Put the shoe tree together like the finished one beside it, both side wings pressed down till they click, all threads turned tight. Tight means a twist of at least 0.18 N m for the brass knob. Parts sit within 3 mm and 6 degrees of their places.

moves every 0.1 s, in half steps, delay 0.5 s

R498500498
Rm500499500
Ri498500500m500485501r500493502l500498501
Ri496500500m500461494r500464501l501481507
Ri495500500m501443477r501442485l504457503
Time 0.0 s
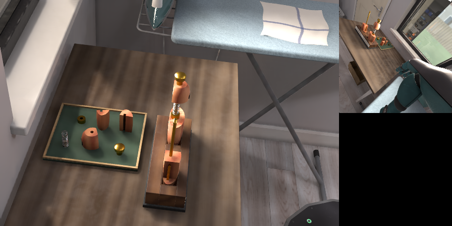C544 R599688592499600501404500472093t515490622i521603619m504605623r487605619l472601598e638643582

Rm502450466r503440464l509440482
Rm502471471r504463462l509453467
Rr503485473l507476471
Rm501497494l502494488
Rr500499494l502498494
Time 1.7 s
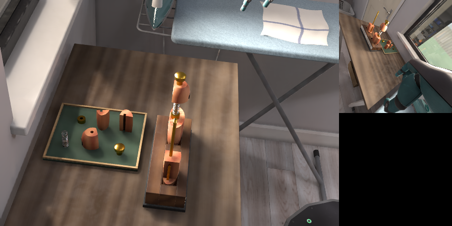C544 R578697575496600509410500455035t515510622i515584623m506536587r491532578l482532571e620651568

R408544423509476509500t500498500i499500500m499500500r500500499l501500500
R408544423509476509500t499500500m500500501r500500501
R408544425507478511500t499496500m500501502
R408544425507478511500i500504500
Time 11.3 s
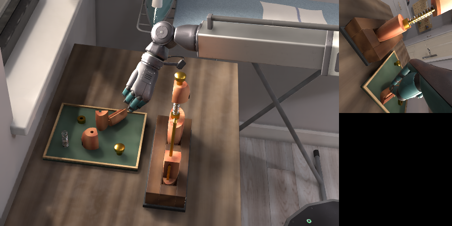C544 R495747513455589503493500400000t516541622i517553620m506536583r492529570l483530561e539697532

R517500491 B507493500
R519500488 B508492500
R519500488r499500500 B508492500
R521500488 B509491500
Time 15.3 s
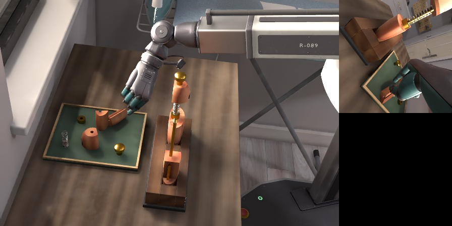C544 R494747513455589503493500400000t516540622i515564623m507535584r492531579l482533570e539696534

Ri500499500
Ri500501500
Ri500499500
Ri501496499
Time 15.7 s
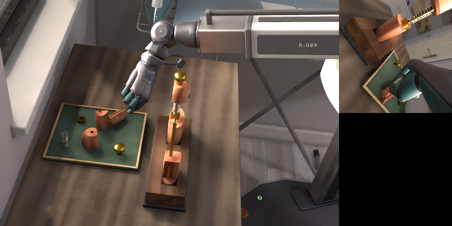C544 R494747513455589503493500400000t515539622i516563622m507536585r492531579l482533570e539696534

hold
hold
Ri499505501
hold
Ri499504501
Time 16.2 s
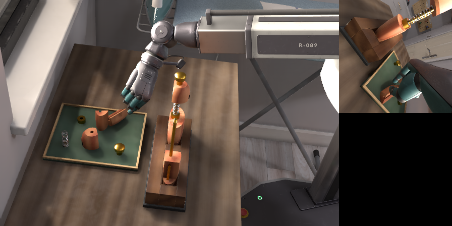C544 R494747513455589503493500400000t515538622i516562622m507536586r492531579l482533570e539696534

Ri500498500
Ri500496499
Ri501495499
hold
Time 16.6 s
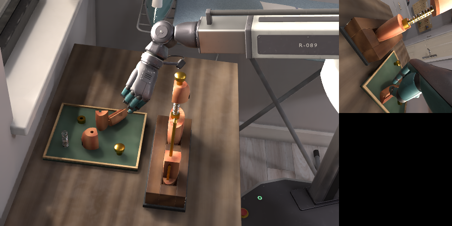C544 R494747513455589503493500400000t515538622i516564622m507536586r492531579l482533570e539696534

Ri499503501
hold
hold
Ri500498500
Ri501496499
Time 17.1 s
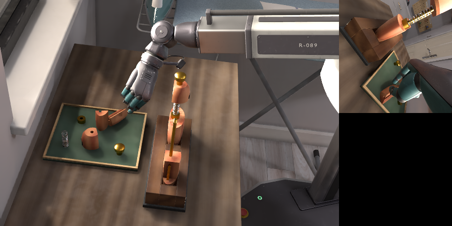C544 R494747513455589503493500400000t515538622i516559622m507536586r492531579l482533570e539696534

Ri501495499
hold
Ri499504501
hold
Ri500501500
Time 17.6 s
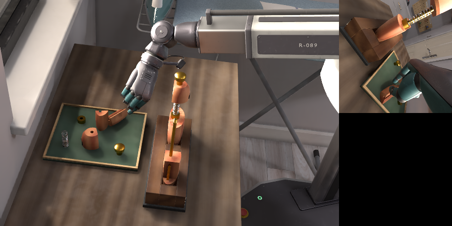C544 R494747513455589503493500400000t515538622i516562622m507536586r492531579l482533570e539696534

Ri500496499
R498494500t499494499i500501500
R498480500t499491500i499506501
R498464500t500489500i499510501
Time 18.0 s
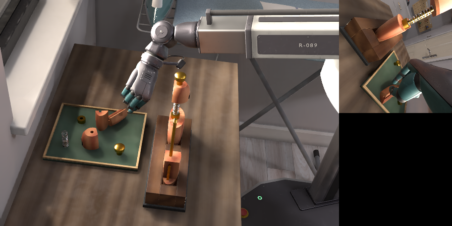C544 R494747513455589503493500400000t515538622i516562622m507536586r492531579l482533570e539696534

R496452498500498498500t500489500i499511501
R490452495500496498500t501489500i500510500
R479464490500490494500i500507500
R463480483499482490500
R446498476499474484500
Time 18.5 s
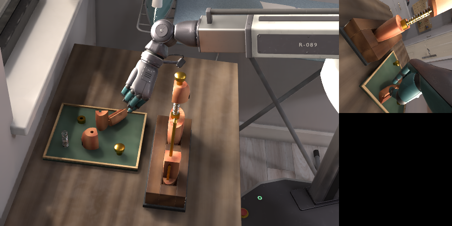C544 R494744513455589503493500400003t514531622i515564622m507536586r492531579l482533570e539692534

R436510471500470480500
R432518471502468480500
R440522473503470484500
R454520482503478488500
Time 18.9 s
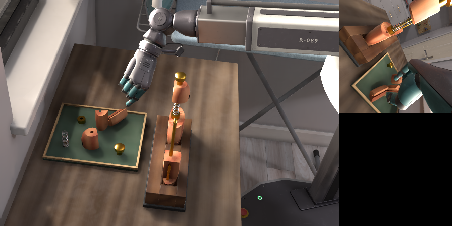C544 R491735511459591500501500400021t515519622i515576623m507536587r492531579l482533570e532685533

R471514488503486492500
R486506495
hold
hold
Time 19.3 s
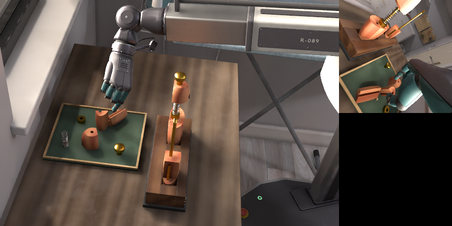C544 R479738506471595494521500402022t515519622i515576623m507536587r492531579l482533570e506687530

hold
hold
R498514498t500504500i500498500
R500528498t500506500i500496500
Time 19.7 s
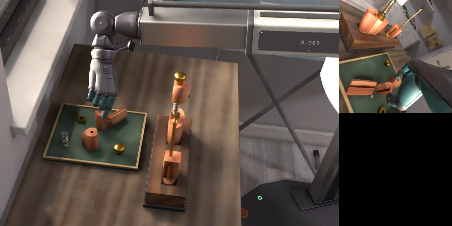C544 R474740503476597493529500404022t515519622i515576623m507536587r492531579l482533570e499688529

R500532500t500505500
R500526500498500498500i500496500
R500518500t501507498i501493499m500500499r500500498l501500500
R500506500500500500500t499500500i500501500m499500500r500500499l500500501
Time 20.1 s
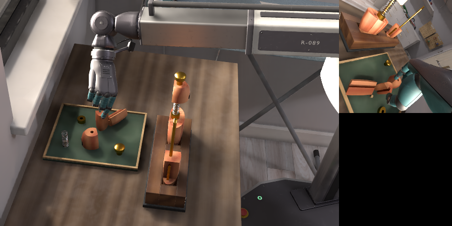C544 R474741503476597493529500404021t515520622i515575623m507536587r492531579l482533570e499689529

Rt500501500i500501500
Rt501508498i501492499m500499498r500500497l501499498
Rt500500501i500502500m500500501r499500500l501500500
Rt499501501i499501501m500501501l500500501
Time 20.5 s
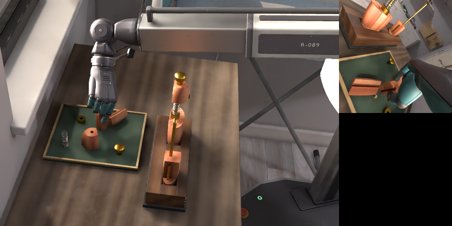C544 R474747503477597492529499404012t515526622i516570623m507536586r492531578l482533570e499694529

Rt499501501i499502500r500500501
Rt500504500
Rt500505500i500496500
Rt500504500i500500501
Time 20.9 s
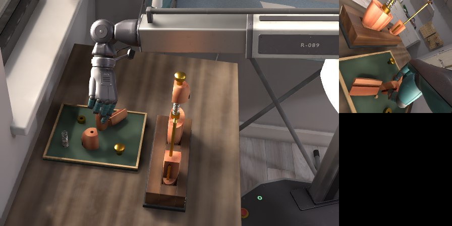C544 R474747503477597493529500404005t516530621i516566622m506535586r491531577l482532569e499694529

Rt500504500i500499500
Rt500502499i500498500
Rt501506498i501492499m500498497r500499497l501500498
Rt501509496i501489498m500498496r500499496l502499496
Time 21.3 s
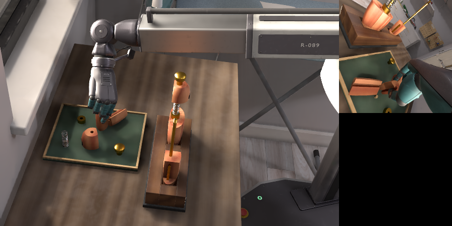C544 R474747503477597493529500404004t515532622i515567623m506537587r491531578l481532570e499694529

Rm500498496r500499496
Rt501512497i502488498m501498496r500499496l502500496
Rt501512497m501498496r500499496l502500496
Rm500499496r500499496l501500496
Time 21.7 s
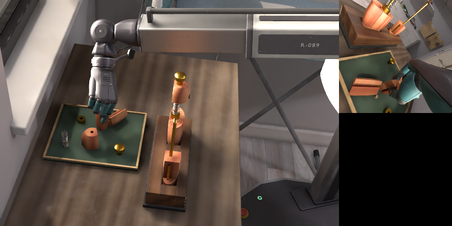C544 R474747503477597493529500404003t515534622i515567623m506536586r491531578l482532570e499694529

Rt501512496i501490498m500499496r500499496l501499496
R498498500m500499496r500499496l500499496
R498482500m500499496r500499496
R500464500m500499496r500499496l500500498
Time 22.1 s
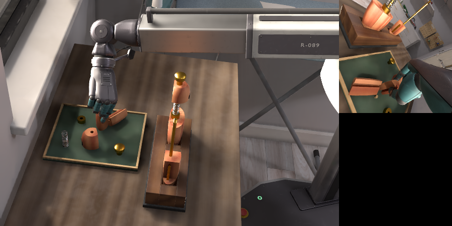C544 R474747503477597493529500404000t515534622i516565623m507533580r492530573l484531564e499694529

R500446500m500499496r500500496l501501498
R500438500
R508444505m500500497r500500497l500501499
R521460514498502500500
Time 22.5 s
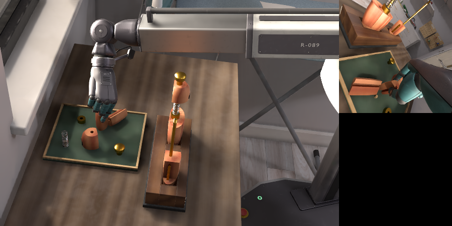C544 R474745503476597493529500404000t515534622i515565623m507532576r492528569l483530559e499693529

R538476527498504498500
R557490536498506498500
R572502544498508498500m500501499r500501498
R582510552496508498500
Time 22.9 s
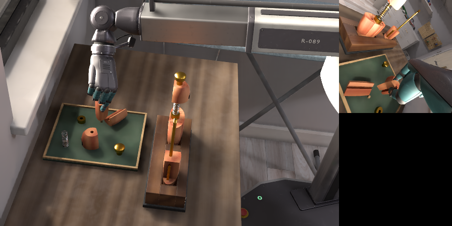C544 R475734504476597493529500404000t515534622i515565623m507532572r492528566l484531557e500683529

R584518554496508498500
R582524554498508498500
R582528554498508496500
R580532552498506496500
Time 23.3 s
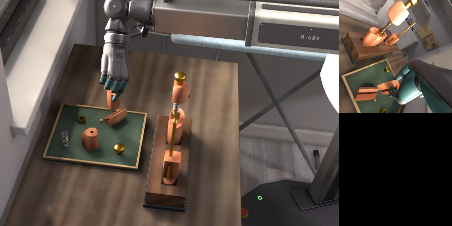C544 R489731512476597492524498403000t515534622i515565623m507532571r492528564l483531556e512681536

R572538546498506498500
R559540537498506498500
R538540525
R519534513
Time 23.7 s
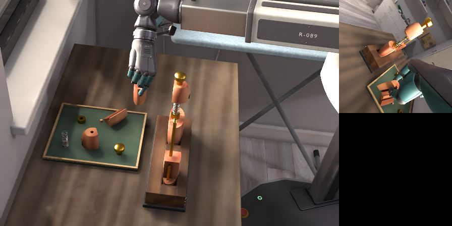C544 R504735522477597491519495402000t515534622i515565623m507533570r492529564l483531556e531685546

R506520504
hold
R498502500
hold
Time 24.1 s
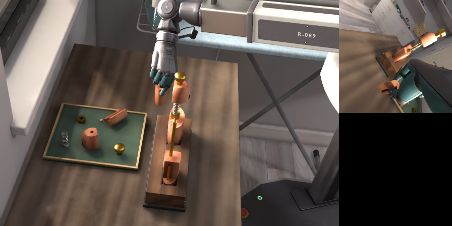C544 R517744530477597490515493401000t515534622i515565623m507533570r492529564l483531556e544692553

hold
hold
R500506498504504498500
R500512496506506498500
R500514496506504500500
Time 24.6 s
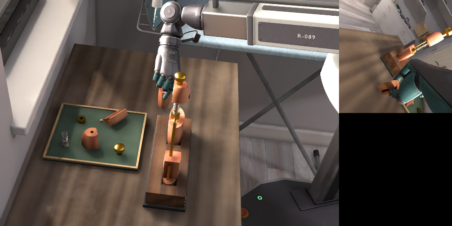C544 R518746531477597490515493401000t515534622i515565623m507533570r492529564l483531556e544694553

R500510498
R500506500
hold
Rt502513495i501491498
hold
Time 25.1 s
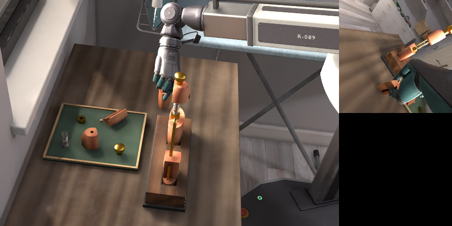C544 R519748531478597493512496401000t515534622i515565623m507533570r492529564l483531556e545695552

hold
R498500498
hold
R496500498t501510497i501488498
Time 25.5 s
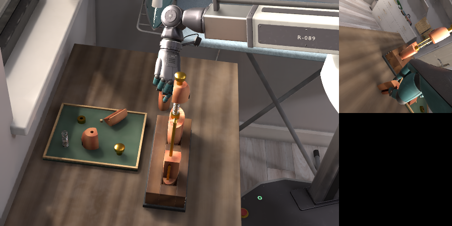C544 R519749531478597494512497401000t515534622i515565623m507533570r492529564l483531556e545695551

R496500498
hold
Rt501512496
hold
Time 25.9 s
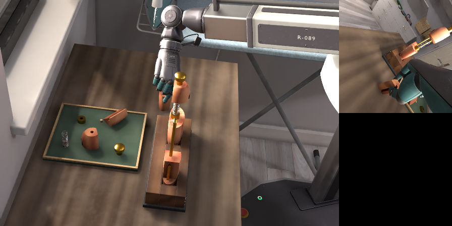C544 R519749531478597494512497401000t516535622i515566623m507533570r492529564l483531556e545696551

Rt501506498i501495499
Rt500499500i500501500r500501500
Rr500500499
Rr500499500
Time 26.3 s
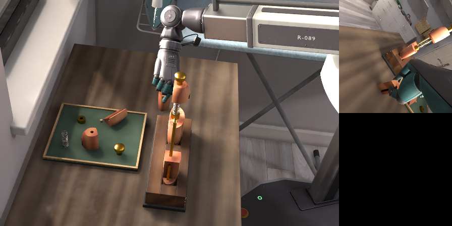C544 R518749530478597494512497401000t516534622i515565623m507533570r492529564l483531556e545695551

Rt500499500i500501500r500499500
hold
R498490500t500495500i500505500m500500501
R500472500t500490500i500508500m500502505r500500503l500500502
R498456500t500488500i500510500m500501510r499502507l499501507
R492448499500504496500t500488500i500510500m500500509r499501507l500500507
R481456493501514490500t500489500i500511500m499501509r499501505l500501509
R469472484501528484500t500489499i500511499m499502507r500501503l500501505
R452488476498542476500t500488500i500511499r500501503l500501504
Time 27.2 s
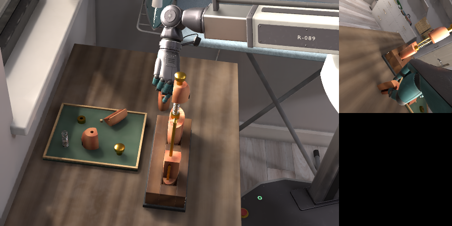C544 R518747531478597494512497401007t515529622i515569623m507533571r493528565l483531557e545693551

R438500471495554468500t500488500i500510498r500501503
R425510466491560463500t500491500i500508499m500501501r500501503l500500502
R419516462487566457500i500504499l500500502
R417522462480562451500i500501500l500500503
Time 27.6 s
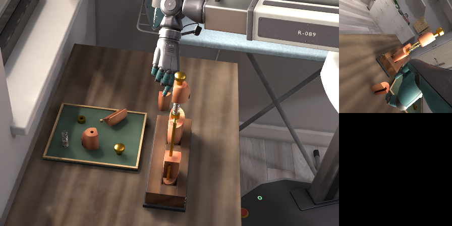C544 R516738530482598496505497400029t515515622i515583623m506534583r492530573l482532565e542685550

R415528467472554446500i500499500
R424532472468542446500
R436534479466530451500
R453534486471520458500
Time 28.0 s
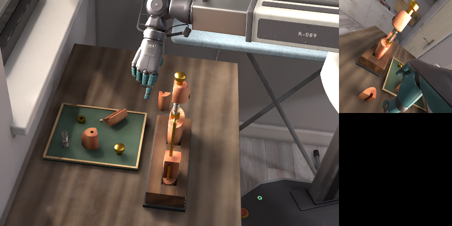C544 R504738523505600494465496406049t515502622i515595621m506536586r492531577l482532568e529688546

R467528493478512470500
R482520495486506481500
R492508499
hold
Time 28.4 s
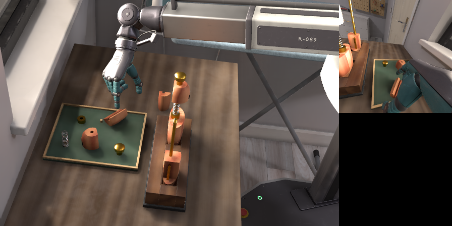C544 R488743516536587467433499425050t515501622i515594621m506536586r492531578l482532570e508699549

hold
hold
hold
hold
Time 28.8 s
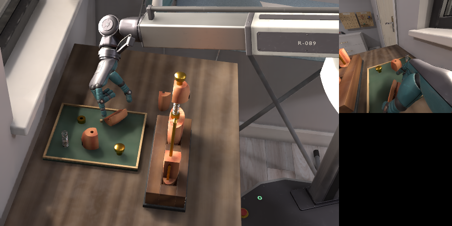C544 R483748514549573453428503430050t515501622i515594621m506536586r492531578l482532570e500708552

hold
R500500500
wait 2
R500510500500502500500t500502500i500504499
R500522500t500505500i500501500
R500530500i500497501
R500532500i500493502
R498528500t500509500m500499499r500500499l500500499
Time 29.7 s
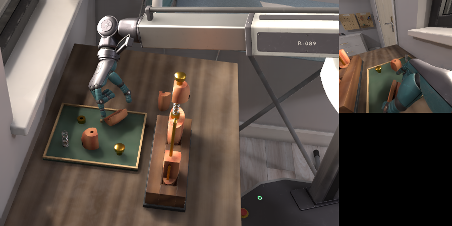C544 R483748514549573453428503431050t515501622i515594621m506536586r492531578l482532570e500708552

R498522500t500499500i499500500m500500501r499500500l500500501
R500512500t500498500i500499500m500500501
hold
Ri500499500
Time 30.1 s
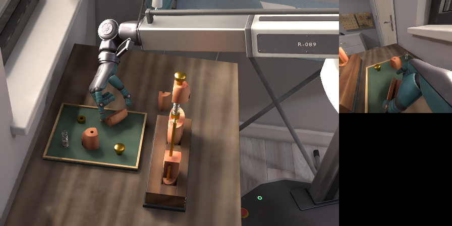C544 R483753514548573452428503431045t515505622i515594621m506536586r492531578l482532570e500713552

Rl501501500
hold
hold
hold
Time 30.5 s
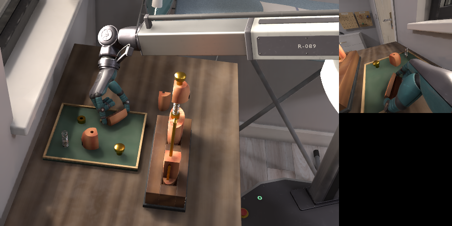C544 R483756514548573452428503431042t515506622i515590622m506536587r491531578l481532571e500715552

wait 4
Ri500496501
Rt500503500i500487501
R498500500t500504500
Ri500493500
Rt499504500m500500499
Rt500512499i501488500m500499496r501499496l501499497
Rt500519498i501481499m500498496l502499496
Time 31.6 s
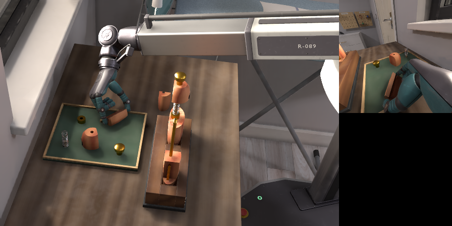C544 R483756514548573452427503431040t515505622i515585623m506536587r491532579l482532570e500715552

Ri501480499m500498496r500499496
Rt500520498i502478498m500498496r500499496l502499496
Rm501498496r500499496l501499496
Rm501499496r500499496l501499496
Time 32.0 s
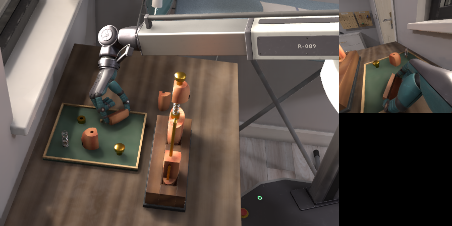C544 R483756514548573452427503431037t516507622i515582623m506536586r491531578l482532570e500715552

Rm500499496r500499496l501500496
R500490500m500499496r500499496l501500497
R500474500m500499496r500499496l501500497
R500460504502500502500m500499496r500499496l500500498
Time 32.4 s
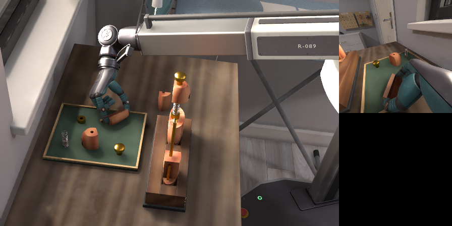C544 R483756514548573452427503431035t516508622i515581623m506533580r492530573l483531564e500715552

R501452508509498507500
R503458516515492515500m500500497r500500496l500501499
R508470523522488524500
R511480533529486532500
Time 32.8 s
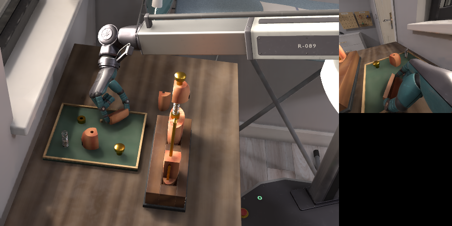C544 R483754514548573452427503431034t515507623i516581623m507532575r492529569l484530559e500713552

R513488539535484539500m500501498r500501497
R515492543538484545500
R518498545536484545500
R518500545534484547500
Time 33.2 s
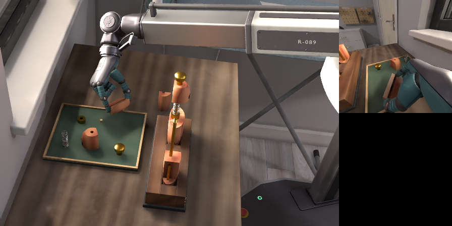C544 R484746518542583462430503428034t515507623i516581623m507532572r492528565l483531557e503701552

R516504545534484547500
R518506545534484549500
R518510545532484552500
R518512545530484552500
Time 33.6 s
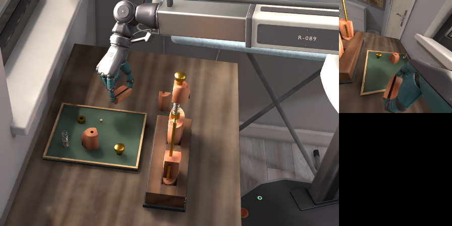C544 R486745529512599493439502421034t515507623i516581623m507533570r492529564l483531557e516692550

R518514547528484550500
R518516549526484552500
R518522549524484554500
R516524545522486550500t502520497i501479498
